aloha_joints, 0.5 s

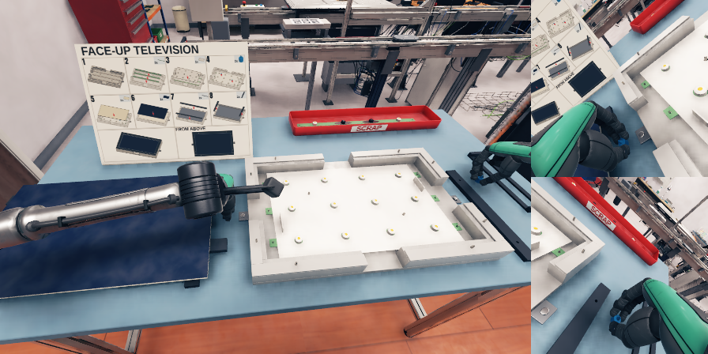R joints 76 84 -86 66 116 -42 -35, 492 -615 12, 0 0 -100, 100 8 0, 5, tips 15 37 124, 24 56 125, 5 57 125, -10 41 58, -21 40 52. L joints 71 37 -84 120 32 -87 82, 447 37 12, 0 0 -100, -100 0 0, 6, tips 15 -36 124, 23 -57 125, 6 -58 125, -9 -40 58, -21 -39 53. Torso joints 259. Base. Head -6 40. Camera 132 -9 445, 69 -8 -72, -10 -99 1
[1.248, 0.649, -1.469, 2.102, 0.558, -1.510, 1.439, 0.06, 0.015, -0.036, 0.124, 0.023, -0.057, 0.125, 0.006, -0.058, 0.125, -0.009, -0.040, 0.058, -0.021, -0.039, 0.053, 1.328, 1.467, -1.499, 1.152, 2.022, -0.733, -0.614, 0.05, 0.015, 0.037, 0.124, 0.024, 0.056, 0.125, 0.005, 0.057, 0.125, -0.010, 0.041, 0.058, -0.021, 0.040, 0.052, 0.259, 0.000, 0.000, 0.000, -0.106, 0.694]

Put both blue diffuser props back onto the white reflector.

[1.354, 0.514, -1.412, 2.031, 0.691, -1.533, 1.325, 0.00, 0.016, -0.049, 0.120, 0.022, -0.050, 0.123, 0.005, -0.053, 0.123, -0.010, -0.041, 0.057, -0.021, -0.041, 0.051, 1.390, 1.634, -1.445, 1.506, 1.871, -0.807, -0.456, 0.00, 0.015, 0.049, 0.120, 0.022, 0.050, 0.123, 0.005, 0.051, 0.123, -0.011, 0.043, 0.056, -0.022, 0.042, 0.051, 0.260, 0.000, 0.000, 0.000, -0.104, 0.691]
